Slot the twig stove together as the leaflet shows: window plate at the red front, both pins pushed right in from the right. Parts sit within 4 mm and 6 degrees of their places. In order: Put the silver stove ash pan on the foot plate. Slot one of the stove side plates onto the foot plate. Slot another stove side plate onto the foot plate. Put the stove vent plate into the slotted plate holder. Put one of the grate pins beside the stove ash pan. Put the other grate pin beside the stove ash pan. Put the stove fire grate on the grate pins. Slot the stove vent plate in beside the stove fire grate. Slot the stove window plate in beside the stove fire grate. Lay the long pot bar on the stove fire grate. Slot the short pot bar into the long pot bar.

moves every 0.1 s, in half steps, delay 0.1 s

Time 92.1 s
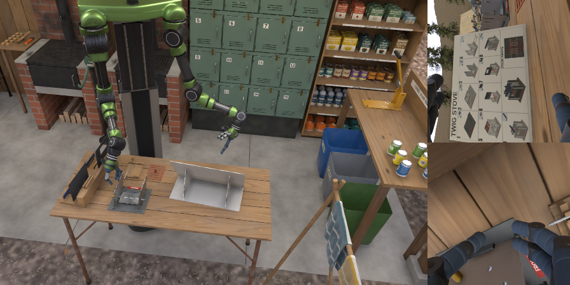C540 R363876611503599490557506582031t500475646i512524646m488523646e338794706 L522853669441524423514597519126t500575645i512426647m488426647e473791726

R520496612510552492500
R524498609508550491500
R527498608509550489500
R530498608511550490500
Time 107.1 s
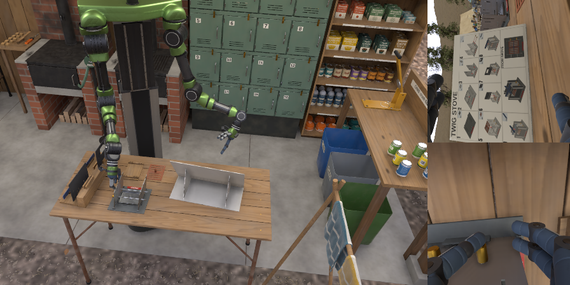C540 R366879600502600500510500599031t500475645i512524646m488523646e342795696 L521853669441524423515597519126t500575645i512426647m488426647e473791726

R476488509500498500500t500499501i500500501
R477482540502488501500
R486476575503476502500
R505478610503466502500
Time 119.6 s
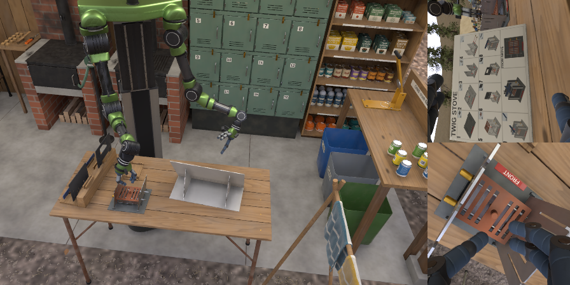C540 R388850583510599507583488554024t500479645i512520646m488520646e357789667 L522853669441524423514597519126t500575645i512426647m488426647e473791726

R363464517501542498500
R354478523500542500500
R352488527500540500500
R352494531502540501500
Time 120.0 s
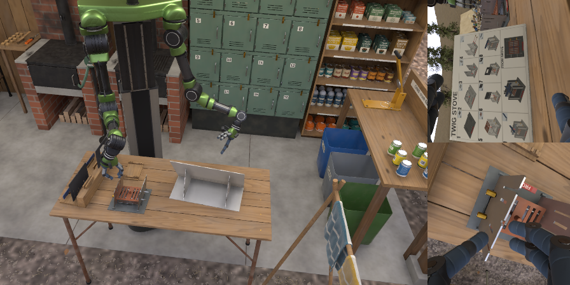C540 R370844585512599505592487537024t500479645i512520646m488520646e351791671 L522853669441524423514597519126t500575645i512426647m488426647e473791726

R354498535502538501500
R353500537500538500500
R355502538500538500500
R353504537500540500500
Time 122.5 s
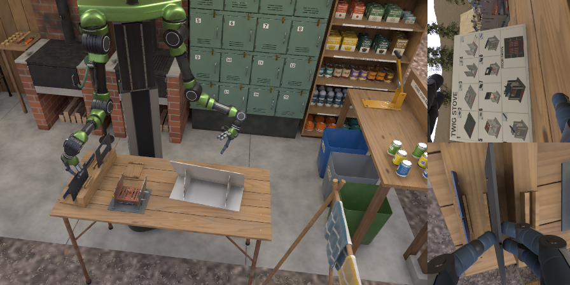C540 R315856596514599498597486481004t500489645i512509647m488511646e340793679 L521853669441524423514597520126t500575645i512426647m488426647e473791726

Rt500504500i500496500m500496500
Rt500499500i500500499m500496500
Rt500504498i500495498m500497499
Rt500513493i500488494m500491495
R499494502t500522488i500482491m500485492
R499484502t500524486i500480490m500483491
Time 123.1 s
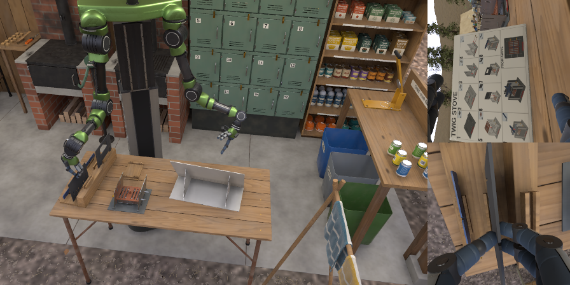C540 R315856596514599498597486481000t500492644i512506646m488506646e340793679 L521853669441524423514597520126t500575645i512426647m488426647e473791726

R499470502t500522487
R497452501
R499446502t500521488
R499444502
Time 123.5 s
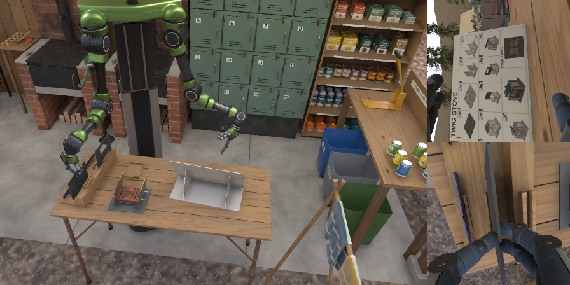C540 R315852596514599498597486481000t500492644i512506647m488506646e340793680 L521853669441524423515597520126t500575645i512426647m488426647e473791726

R499456502
R499470502
hold
hold
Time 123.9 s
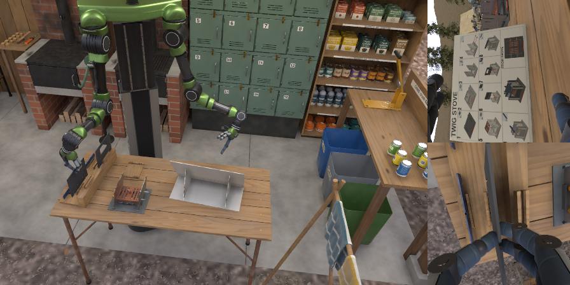C540 R315847596514599498597486481000t500492644i512506647m488506646e340793679 L521853669441524423514597520126t500575645i512426647m488426647e473791726

hold
hold
R500478500498496499500
R501458498498490499500
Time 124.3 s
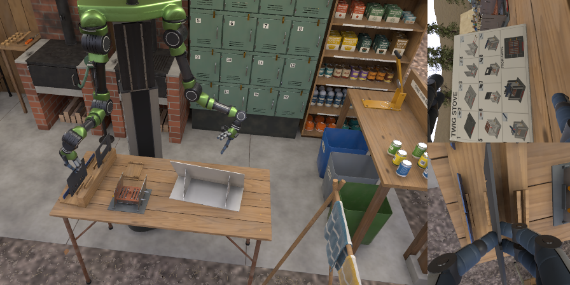C540 R315846596514599498597486481000t500492644i512506647m488506646e340793679 L521853669441524423515597520126t500575645i512426647m488426647e473791726

R505426491499478497500
R508404486500466496500
R519398479501456494500
R529404475502450492500
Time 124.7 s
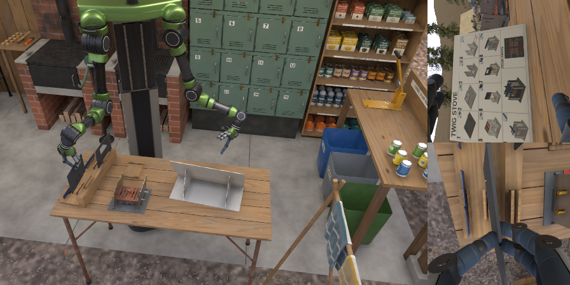C540 R316834594516599500599484495000t500492644i512506647m488506646e340793677 L521853669441524423515597520126t500575645i512426647m488426647e473791726

R544420472502448492500
R557432471501446494500
R570444467501446494500
R583454465500446496500
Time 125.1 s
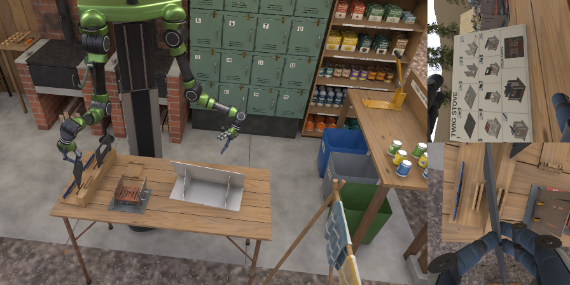C540 R323824590519598505596481519000t500492644i512506647m488507646e340792673 L521853669441524423515597520126t500575645i512426647m488426647e473791726

R594462462500446496500
R605468460500446496500
R612474459499446497500
R619478459498446496500
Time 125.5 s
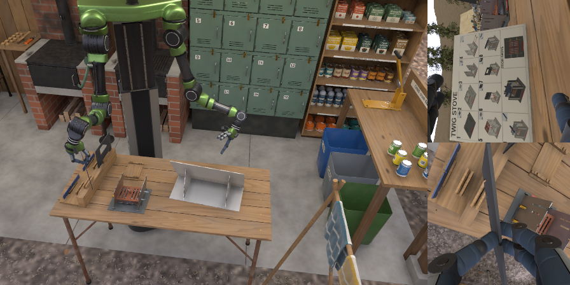C540 R340819583518598512585479549000t500492644i512506647m488507646e343790667 L521853669441524423515597520126t500575645i512426647m488426647e473791726

R624482459497446498500
R625482460497446498500
R625486460498446499500
R623488463496446500500
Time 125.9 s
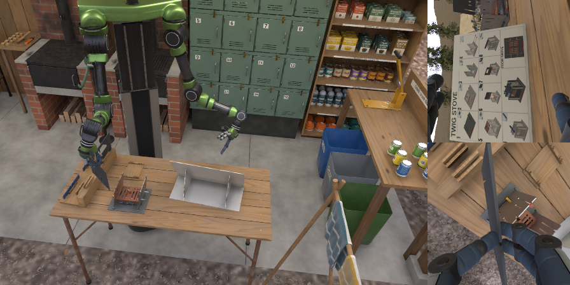C540 R359817577514598516567479571000t500492644i512506647m488507646e349788661 L521853669441524423515597520126t500575645i512426647m488426647e473791726

R617490467496446500500t500520489i500480489m500482490
R609492471496446500500
R599494477495446501500
R589496483495446501500
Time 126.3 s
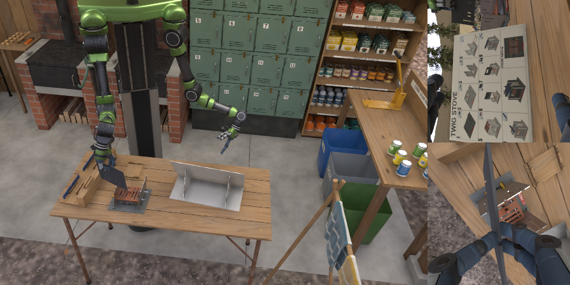C540 R374816572509598517547480586000t500492644i512506647m488506646e353786657 L522853669441524423514597520126t500575645i512426647m488426647e473791726

R576500489492448502500
R563504495492450502500
R547510500493458500500
R531514502495470501500
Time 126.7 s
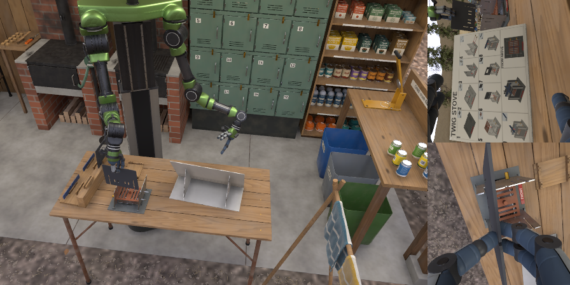C540 R386817570503599516521484596000t500492644i512506647m488506646e358785655 L522853669441524423514597520126t500575645i512426647m488426647e473791726

R517512503497482501500
hold
R501498503498496499500
hold
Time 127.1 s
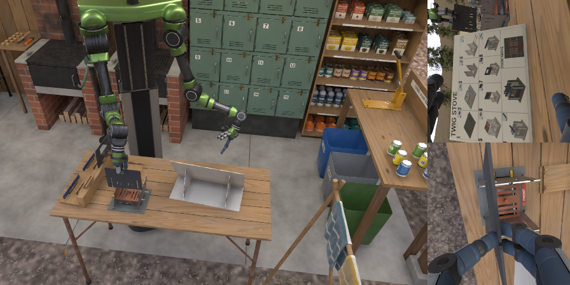C540 R390820570501599514511486598000t500492644i512506647m488506646e359785656 L522853669441524423514597520126t500575645i512426647m488426647e473791726

hold
hold
hold
hold
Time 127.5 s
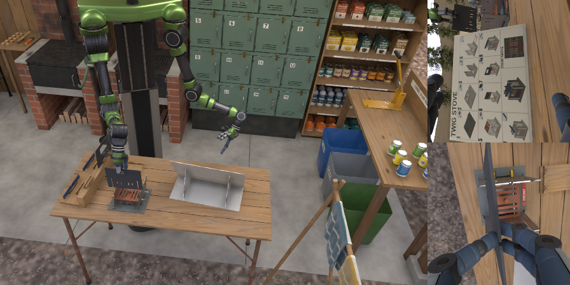C540 R390819570501599514510486598000t500492644i512506647m488506646e359785657 L522853669441524423514597520126t500575645i512426647m488426647e473791726

hold
hold
R498504503502500501500
R498512503503502502500
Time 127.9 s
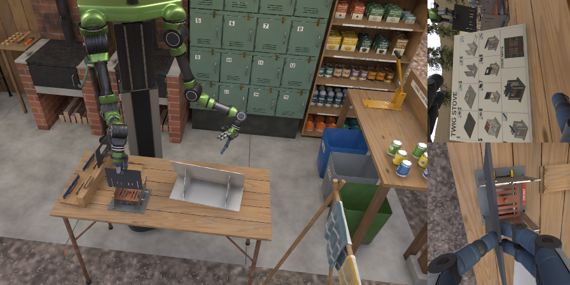C540 R390820570501599514511486598000t500492644i512506647m488506646e359785657 L522853669441524423514597520126t500575645i512426647m488426647e473791726

R500522504
R500526504503502502500
R498532503
R498540503
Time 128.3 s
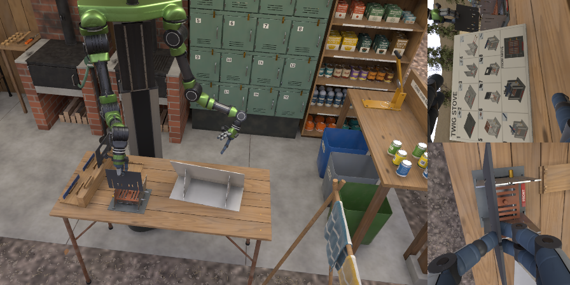C540 R390823570500599516512484598000t500492644i512506647m488506646e359785657 L522853669441524423514597520126t500575645i512426647m488426647e473791726

R496556502
R496568502
R496574502
R498570503
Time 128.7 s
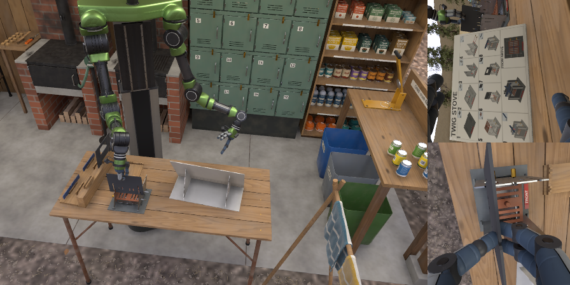C540 R390833571500599517512483598000t500492644i512506647m488506646e358785658 L522853669441524423514597520126t500575645i512426647m488426647e473791726

R499556502
R499540502
R495526501
R489518503
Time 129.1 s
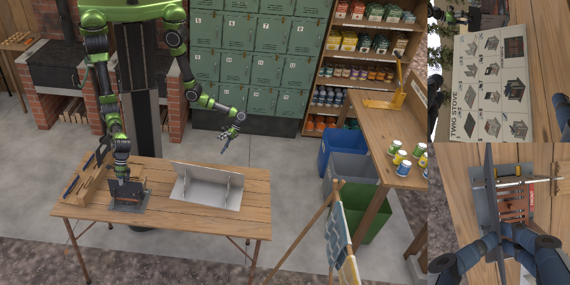C540 R390842571500599517512484598000t500492644i512506647m488506646e358786659 L522853669441524423514597520126t500575645i512426647m488426647e473791726

R485514503
R484514504
R487520502t500520490i500479488
R491530504
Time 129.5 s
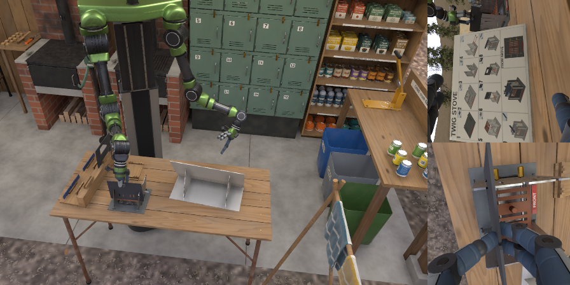C540 R388845571500599516512484598000t500492644i512506647m488506646e357786659 L522853669441524423514597519126t500575645i512426647m488426647e473791726

R495540501
R497548501
R497550501
R499550502
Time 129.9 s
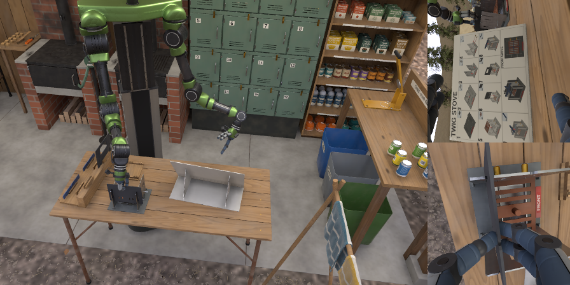C540 R387852571500599517512483598000t500492644i512505646m488506646e357786659 L522853669441524423514597520126t500575645i512426647m488426647e473791726

R499540502
R499528502
R497514501
hold
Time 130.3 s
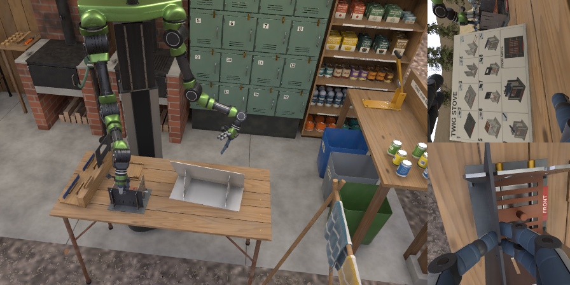C540 R388859571500599517512484598000t500492644i512506646m488506646e358786658 L522853669441524423514597520126t500575645i512426647m488426647e473791726

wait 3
R496502502t500515493i500484492m500486493
Rt500505498i500494498m500495498
Rt500499500i500501500m500501500
Rt500498500i500502500m500502500
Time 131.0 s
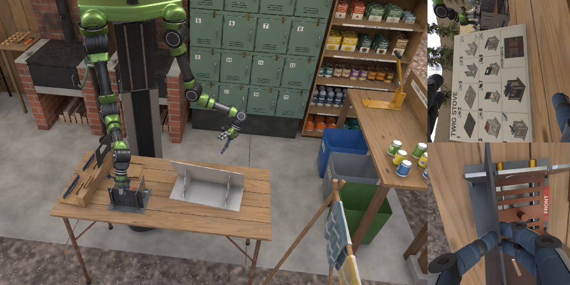C540 R388859571500599516512484598000t500491645i512506647m488507646e358786658 L522853669441524423514597519126t500575645i512426647m488426647e473791726

Rt500497500i500503500m500503500
Rt500496500i500504500m500504500
Rt500488500i500513499m500511500
R499498502t500491501i500511500
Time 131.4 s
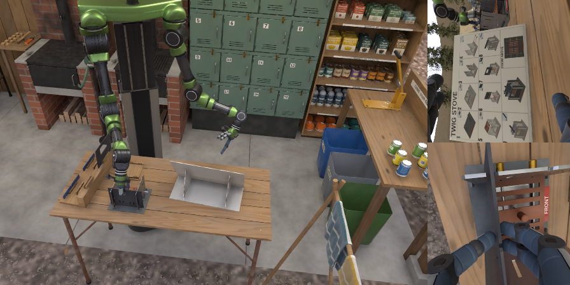C540 R387860571500599516512484598009t500486645i512511647m488512646e358786658 L522853669441524423514597520126t500575645i512426647m488426647e473791726

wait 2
Rm500502501
hold
R497496501
R497484501
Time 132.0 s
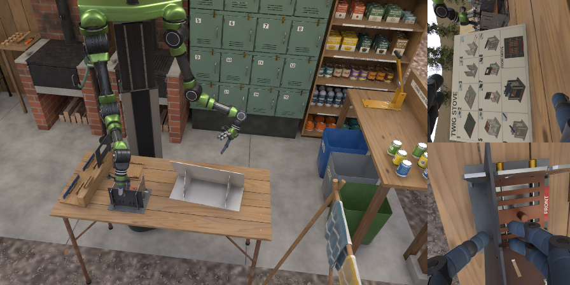C540 R387860571500599516512484598024t500479646i512520647m488520647e358786658 L522853669441524423514597519126t500575645i512426647m488426647e473791726

R497468501500502500500
R494454506500510500500
R490446513498520499500
R481446524497532498500
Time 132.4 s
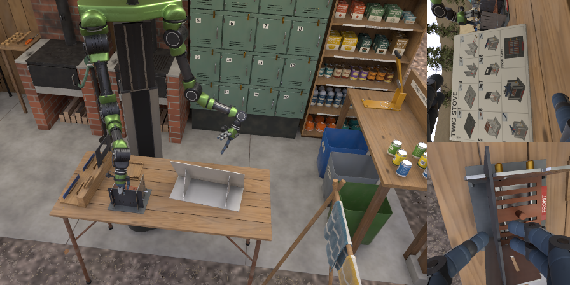C540 R387856571500599516513484598024t500479646i512520647m488520647e357786659 L522853669441524423514597519126t500575645i512426647m488426647e473791726

R473450538495540497500
R461452554495546497500
R453454568495550497500
R446452580495552497500
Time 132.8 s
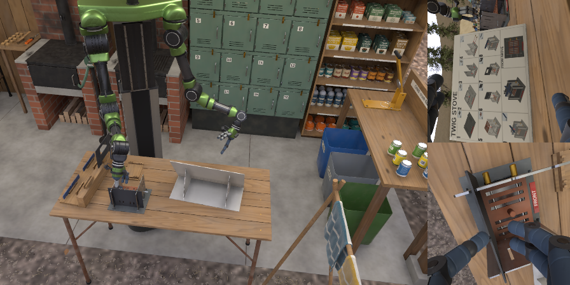C540 R384848575504599513531486594024t500479646i512520647m488520647e355789665 L522853669441524423514597519126t500575645i512426647m488426647e473791726

R442452591496552495500
R437452600496552495500
R436454606495552497500
R434456612495550497500
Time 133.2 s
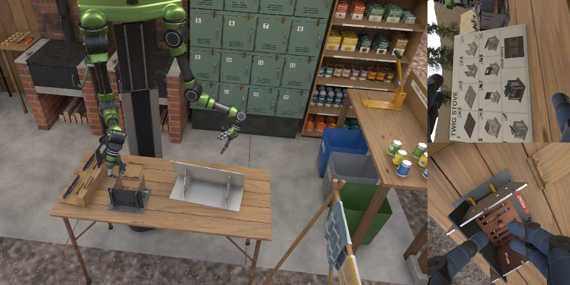C540 R376841588510599508555488582024t500479646i512520647m488520647e349793678 L522853669441524423514597519126t500575645i512426647m488426647e473791726

R434458617495550497500
R433460618497550498500
R432462620497552498500
R430464619497552498500
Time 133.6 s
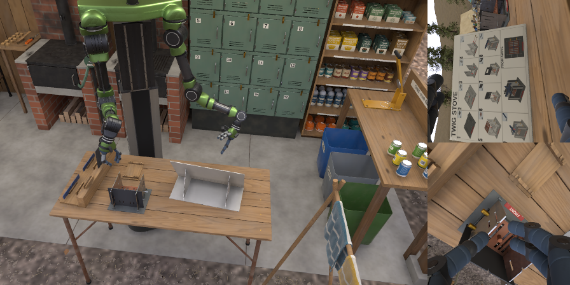C540 R365833608513599501577489562024t500479646i512520647m488520647e341794699 L522853669441524423514597519126t500575645i512426647m488426647e473791726

R431468617495552497500
R433474614495552497500
R435478610495550497500
R437484604495550497500
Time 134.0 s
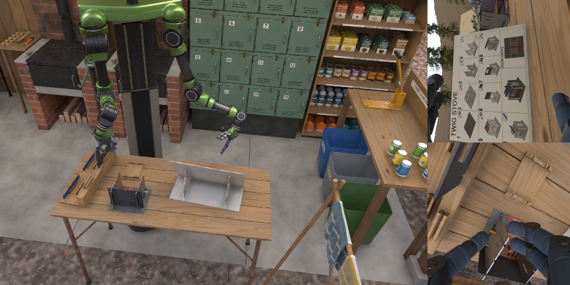C540 R356829623514599495590489542024t500479646i512520647m488520647e337793713 L522853669441524423514597519126t500575645i512426647m488426647e473791726

R438490598495550497500
R444496588495552497500
R449502579495552497500
R455510564495550497500
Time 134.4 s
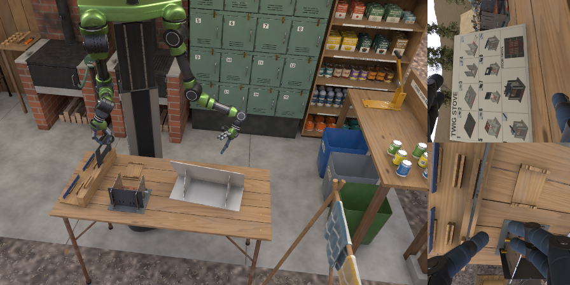C540 R347827638514598488598488517024t500479646i512520647m488520647e333787729 L522853669441524423514597519126t500575645i512426647m488426647e474791726

R463516550497548498500
R474518533497540498500
R483516520498530499500
R490512513498518499500
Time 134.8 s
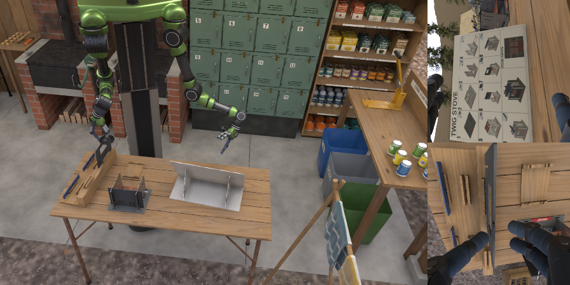C540 R341829647512598482599487491024t500479646i512520647m488520647e333783739 L522853670441524423514597519126t500575645i512426647m488426647e474791726

hold
hold
hold
hold
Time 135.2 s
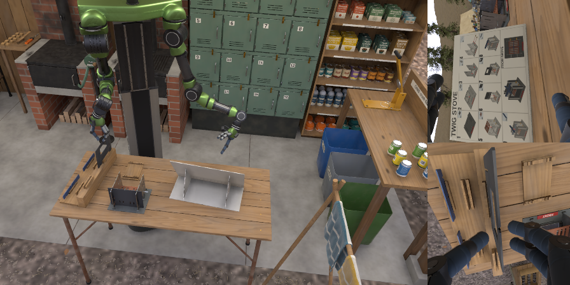C540 R340830648510597480598486484024t500479646i512520647m488520647e333782740 L522853669441524423514597519126t500575645i512426647m488426647e474791726

hold
hold
R498500499
hold
R498502499
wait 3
R500508500t500505500i500495500m500495500
R500516500m500494500
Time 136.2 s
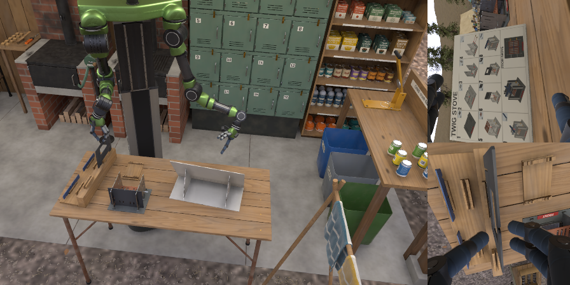C540 R340831648510597480598486484023t500480646i512519647m488520647e333782740 L522853669441524423514597519126t500575645i512426647m488426647e474791726

R500528500t500506500i500495500
R498534499t500506500i500494500m500494500
R498536499t500506500i500495500m500494500
R498530499t500506500i500494500m500494500
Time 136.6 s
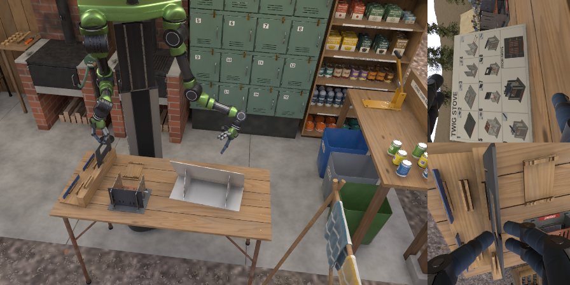C540 R340835648510597480598486484010t500486646i512513647m488514647e333782740 L522853669441524423514597519126t500575645i512426647m488426647e474791726

Rt500506500i500494500m500494500
Rt500506500i500494500m500494500
R497504501t500502500i500497500m500497500
Rt500509495i500493496m500492496
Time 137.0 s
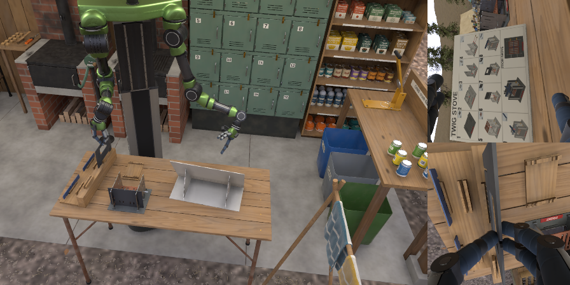C540 R340838648510597480598486484000t500492646i512509648m488509648e333782740 L522853669441524423514597519126t500575645i512426647m488426647e474791726

Rt500518489i500486492m500485492
R497500501t500524485i500481489m500480489
R499490502t500522486
R499478502t500521487i500481490
R499462502m500480489
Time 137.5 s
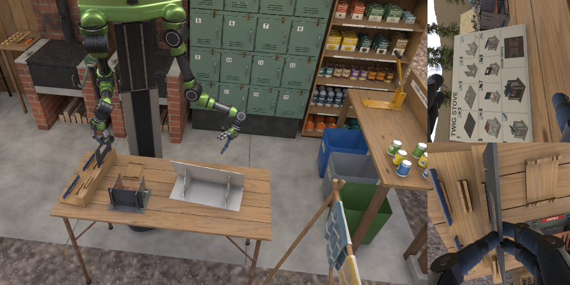C540 R340838648510598480598486484000t500494644i512508646m488508647e333782740 L522853669441524423514597519126t500575645i512426647m488426647e474791726

R497450501t500521488
R497444501
R499452502
R499466502
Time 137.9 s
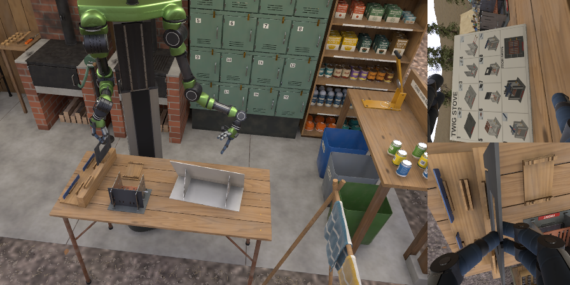C540 R340832648510597480598486484000t500494644i512508646m488508647e333783740 L521853669441524423514597519126t500575645i512426647m488426647e473791726

hold
hold
hold
hold
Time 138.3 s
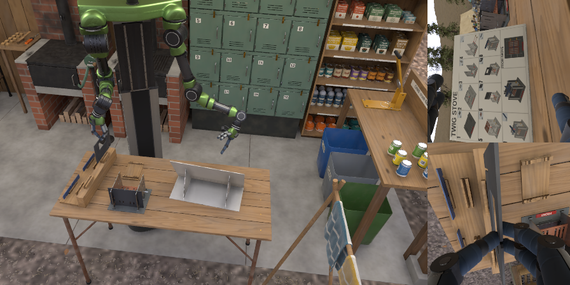C540 R340828648510597480598486484000t500494644i512508646m488508647e333783739 L521853669441524423514597519126t500575645i512426647m488426647e474791726

R501490498500494500500
R506482494500486500500
R514474485500474500500
R523468476500464500500
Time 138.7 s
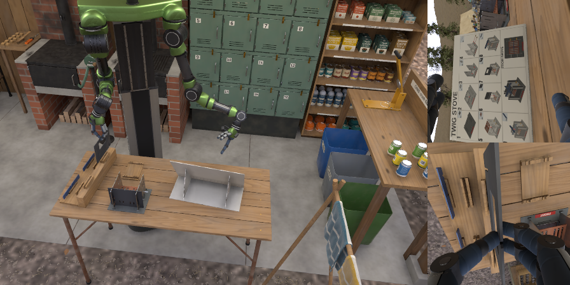C540 R341827647511598481598486487000t500494644i512508646m488508647e333783738 L521853669441524423514597519126t500575645i512426647m488426647e474791726

R531466467500454500500
R540466459500450500500
R547466451500448500500
R553468445500446500500
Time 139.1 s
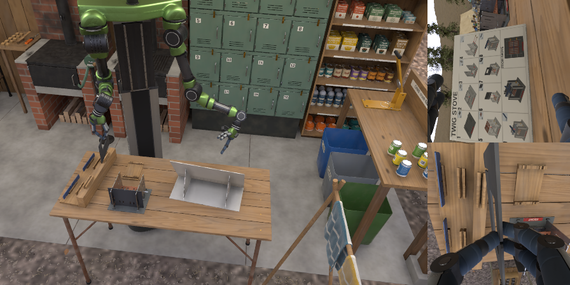C540 R345823643515598484599486507000t500494644i512508646m488508647e332785734 L521853669441524423514597519126t500575645i512426647m488426647e474791726

R556470440500446500500
R558472437499446497500
R559474435499448497500
R560476433498448499500t500520489i500480490m500479489
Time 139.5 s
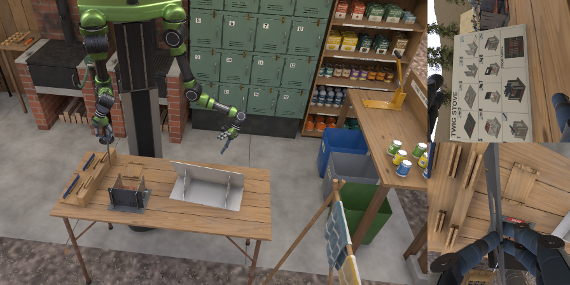C540 R354819634519598489593486535000t500494644i512508646m488508647e333790723 L522853669441524423514597520126t500575645i512426647m488426647e473791726

R560478433498448499500
R561480431500448500500
R563484432500446500500
R564486431500446500500
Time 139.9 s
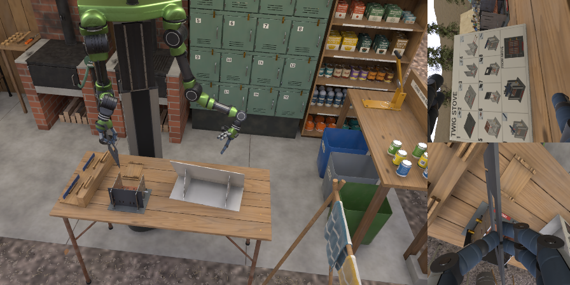C540 R365816622521598495577486562000t500494644i512508646m488507647e338794707 L522853669441524423514597520126t500575645i512426647m488426647e473791726

R566490432498446499500
R566492432498448499500
R566494435498448499500
R564498438498448499500
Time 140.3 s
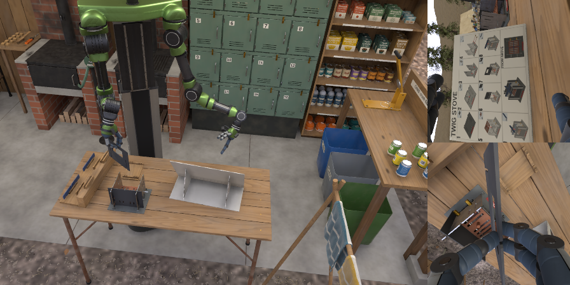C540 R375815611522598502557486581000t500494644i512508646m488507647e343795695 L522853669441524423514597520126t500575645i512426647m488426647e473791726

R560502440499448497500
R556506445499448497500
R548510454499448497500
R540512463498450499500
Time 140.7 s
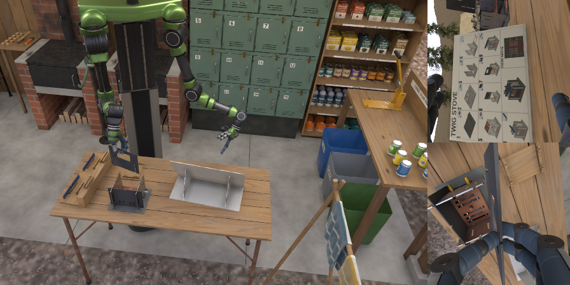C540 R384816603521598507535486593000t500494644i512508646m488507647e346794687 L522853669441524423514597520126t500575645i512426647m488426647e473791726

R529512475498458499500
R516510484498470499500
R507506492498482499500
hold
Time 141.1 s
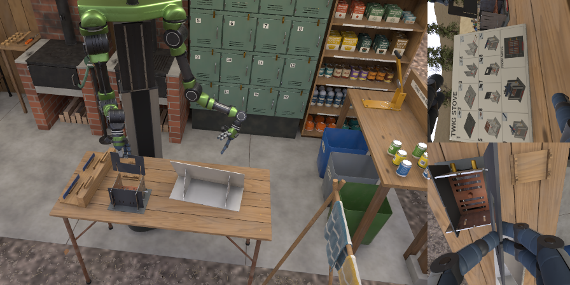C540 R390818598519597512511486598000t500494644i512508646m488507647e349793682 L522853669441524423514597520126t500575645i512426647m488426647e473791726

hold
hold
hold
hold
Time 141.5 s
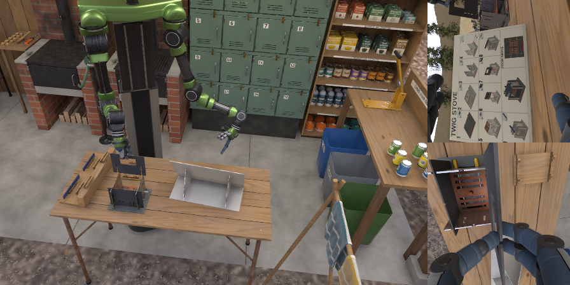C540 R390819597519598512508486599000t500494644i512508646m488507647e349793682 L522853669441524423514597519126t500575645i512426647m488426647e473791726

hold
R498494503
hold
hold
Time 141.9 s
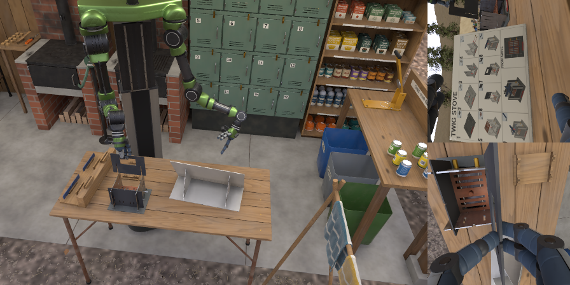C540 R390819597519598512508486599000t500494644i512508646m488507647e348793682 L522853669441524423514597520126t500575645i512426647m488426647e473791726

R496496502
hold
hold
R498506503503498499500
